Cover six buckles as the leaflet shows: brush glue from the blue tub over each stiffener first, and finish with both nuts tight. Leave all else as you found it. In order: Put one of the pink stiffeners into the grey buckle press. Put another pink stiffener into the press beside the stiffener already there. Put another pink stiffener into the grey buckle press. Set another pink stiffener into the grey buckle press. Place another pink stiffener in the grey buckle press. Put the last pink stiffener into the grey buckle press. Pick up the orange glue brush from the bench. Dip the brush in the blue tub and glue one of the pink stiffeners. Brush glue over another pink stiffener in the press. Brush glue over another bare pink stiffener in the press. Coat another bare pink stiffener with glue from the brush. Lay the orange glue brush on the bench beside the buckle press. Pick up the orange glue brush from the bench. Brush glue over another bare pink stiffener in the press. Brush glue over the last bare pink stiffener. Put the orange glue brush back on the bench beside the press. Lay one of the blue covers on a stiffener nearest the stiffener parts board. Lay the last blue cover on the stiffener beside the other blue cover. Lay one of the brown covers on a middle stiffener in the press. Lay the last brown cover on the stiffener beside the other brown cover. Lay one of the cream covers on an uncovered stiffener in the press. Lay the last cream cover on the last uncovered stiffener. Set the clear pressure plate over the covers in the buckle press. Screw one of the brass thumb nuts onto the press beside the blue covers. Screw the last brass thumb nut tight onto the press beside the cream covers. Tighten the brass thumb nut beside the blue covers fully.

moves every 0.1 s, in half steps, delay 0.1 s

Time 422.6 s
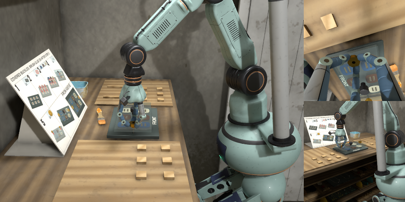C521 R489622509500600501431500572024t500479646i517507645m486515646e552504535

Rt500497500i502502500m497501500
Rt500495499i503503499m495501500
Rt500483499i514512500m482506500
Rt500480500i521517500m477507500
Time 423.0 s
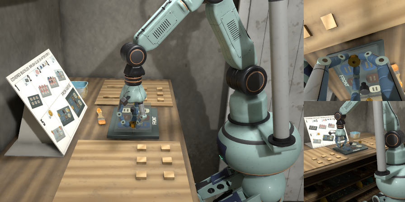C521 R489622509500600501431500573032t500475646i521508645m482517646e553504535

Rt500485501i516512501m483505501
Ri508506500m491502500
hold
Rm499499500
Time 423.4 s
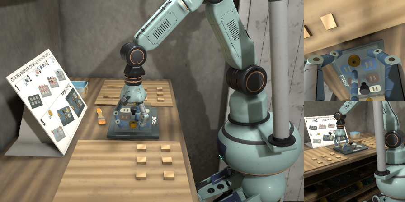C521 R489622510500600501432500573070t500457647i538522646m463522647e553504535

hold
R500496500
R502476501
R503450499
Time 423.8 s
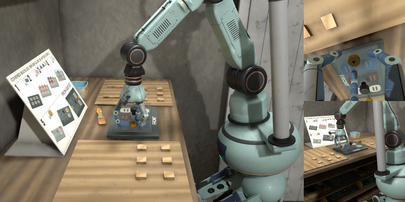C521 R489621510500600501432500573071t500457647i538522646m463521647e553504535

R511426501
R522410500
R547414500
R572426499498500499500
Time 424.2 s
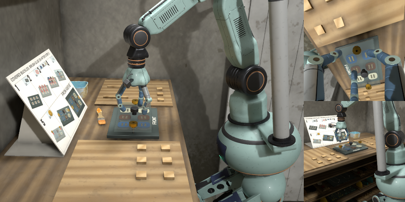C521 R493604510500600501432499573071t500457647i538522646m463521647e562499538

R589442501
R593454500
R584464501
R571470501
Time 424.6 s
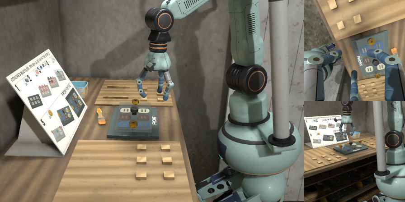C521 R511592510499600500432500573071t500457647i538522646m463521647e581494545

R553478501
R536486499
R519494498
hold
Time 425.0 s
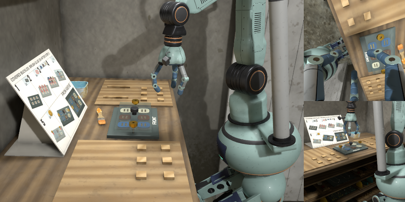C521 R522587510500600500432500573071t500457647i538522646m463521647e591492551

R500500500
hold
hold
hold
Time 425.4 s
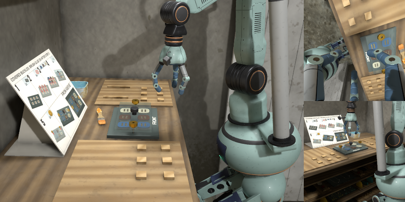C521 R522587510500600500432500573071t500457647i538522646m463521647e592492552

hold
hold
hold
hold
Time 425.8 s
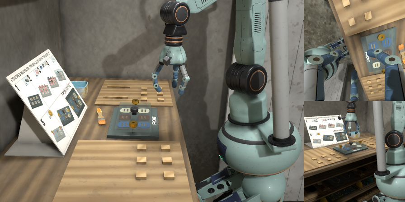C521 R522587510500600500432500573071t500457647i538522646m463521647e592492551

hold
hold
hold
hold
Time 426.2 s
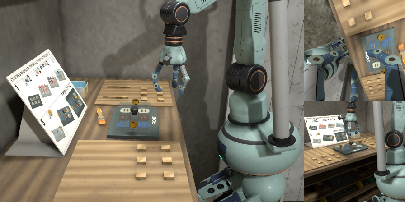C521 R522587510500600500432500573071t500457647i538522646m463521647e592492551

hold
hold
hold
hold
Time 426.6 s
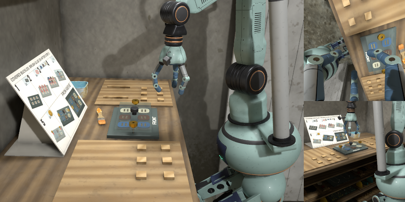C521 R522587510500600500432500573071t500457647i538522646m463521647e592492551

done
